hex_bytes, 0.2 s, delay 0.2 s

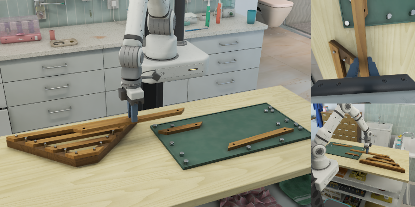R -77 647 1185, 0 100 0, 38 0 -92, 23. Base. Camera 746, 0 45 89, 100 -1 0

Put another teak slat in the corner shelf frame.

5D572C8048087F681CFF5800800800
